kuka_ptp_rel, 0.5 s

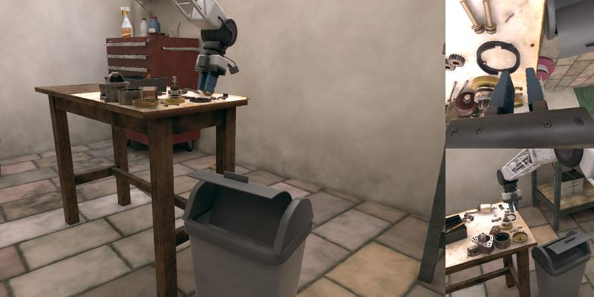R joints -7 51 14 59 1 76 4, 1082 134 749, -34 -2 -94, 4 -100 0, 20. Camera 305 -675 862, 70 66 -28, 69 -73 1

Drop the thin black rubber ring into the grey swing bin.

PTP_REL {A1 0.06, A2 0.59, A3 0.66, A4 0.26, A5 0.15, A6 -1.51, A7 0.37}
